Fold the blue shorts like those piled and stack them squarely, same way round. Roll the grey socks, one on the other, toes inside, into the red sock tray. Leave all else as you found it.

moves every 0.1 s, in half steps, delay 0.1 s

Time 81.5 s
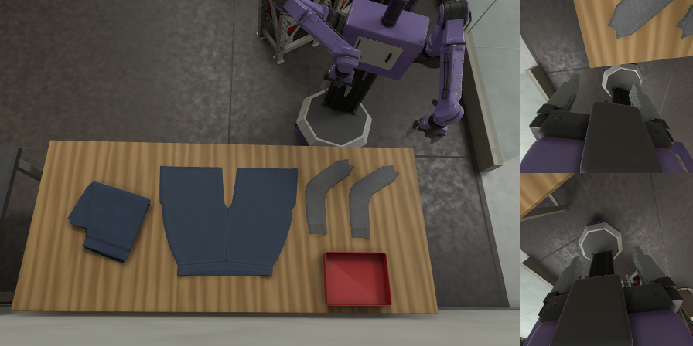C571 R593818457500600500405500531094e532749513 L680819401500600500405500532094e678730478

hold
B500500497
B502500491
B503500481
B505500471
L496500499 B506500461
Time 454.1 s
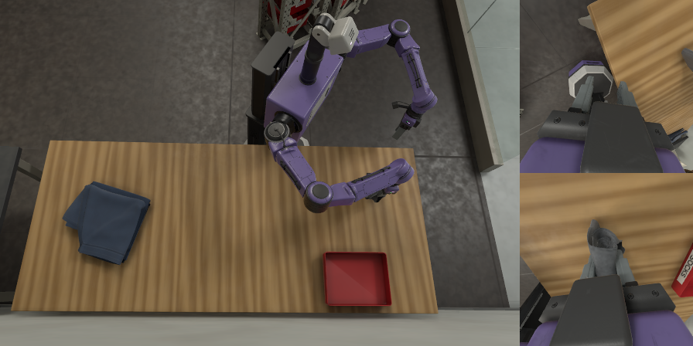C571 R640843349500600494509494401033e560784326 L671851420482594471450466421045e661797517

R493446480498502500500
R492450473
R489456468498502500500
R487460460496502501500e481492493
R483464451e477492492
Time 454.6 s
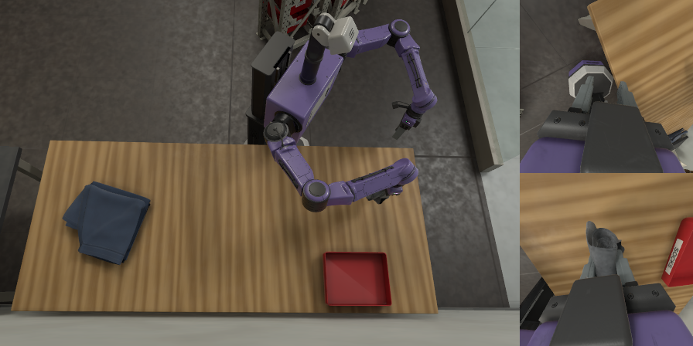C571 R638833344501600493508493401033e557779325 L671851420482594471450466421045e661797517

R481464437496502501500e472498489
R479466429496502499500
R477470420496502499500
R474476415494502500500
R472484413
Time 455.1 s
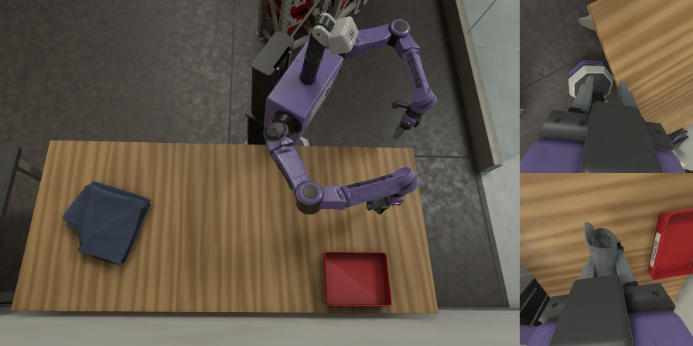C571 R633827330501600490507490401033e550778323 L671851420482594471450466421045e661797517

R472488413494502500500
R470494412e466512487
R470498412494502499500e470518486
R468500412494502500500
R470500412494502500500
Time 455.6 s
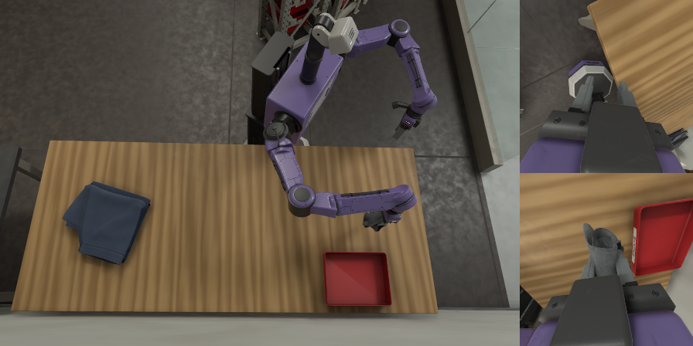C571 R628825312501599487505486401033e544780320 L671851420482594471450466421045e661797517

R470498412494504500500
R468500412
R468500412494502499500
R468500412494502499500e481516493
R470500412494502500500e489516495
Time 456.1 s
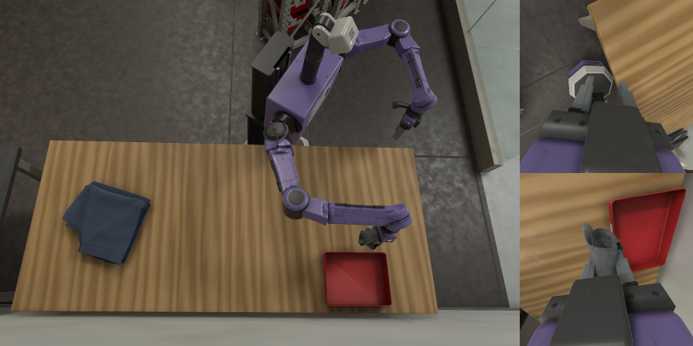C571 R621825294501599483504483401033e539782319 L671852420482594471450466421045e661797517

R470500414494502500500e491516496
R470506412494502500500
R469510410
R470518412496502499500
R471522417496502499500
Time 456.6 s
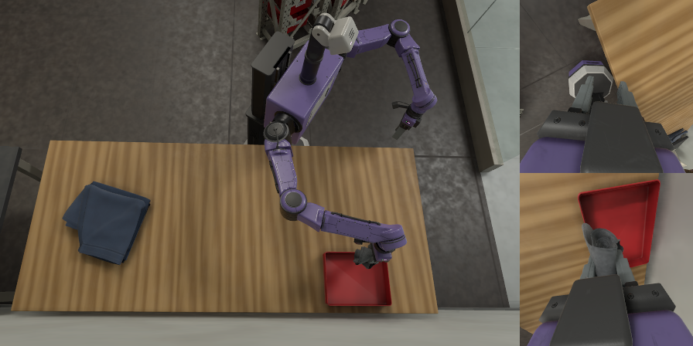C571 R615827276500598480502480402033e538785318 L671851420482594471450466421045e661797517

R477526428494502499500
R480528441
R484532457496502501500
R489538468498502500500
R493546478500502500500
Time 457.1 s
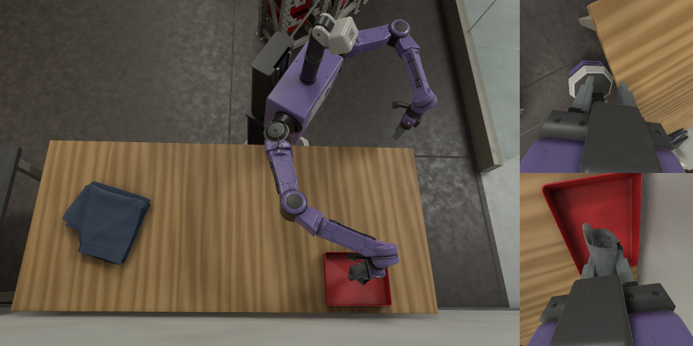C571 R611833264500598478501478402033e539787318 L671851420482594471450466421045e661797517

R494552482e503526497
R495556486500502500500
R497558489
R498558493502502500500
R497552495
